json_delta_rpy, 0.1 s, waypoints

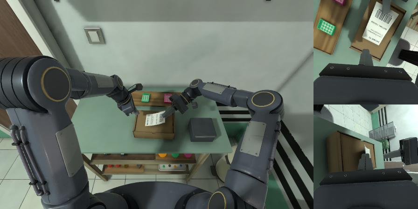R 484 -41 116, -46 76 -47, 4 54 84, 0. L 489 104 136, 11 -32 -94, -95 -30 -1, 0. Base. Head 0 50. Camera 51 0 726, 64 0 -77, 0 -100 0

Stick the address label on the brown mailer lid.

{"right": {"position": {"x": 0.0, "y": -2.0, "z": -16.0}, "rotation": {"roll": -13.0, "pitch": 0.7, "yaw": 0.0}}, "left": {"position": {"x": -9.9, "y": -60.0, "z": -20.0}, "rotation": {"roll": -0.2, "pitch": -0.2, "yaw": -0.3}}, "base": {"forward": 0.4, "left": 0.0, "turn_left": 0.0}, "head": {"pan": 0.9, "tilt": -0.5}}
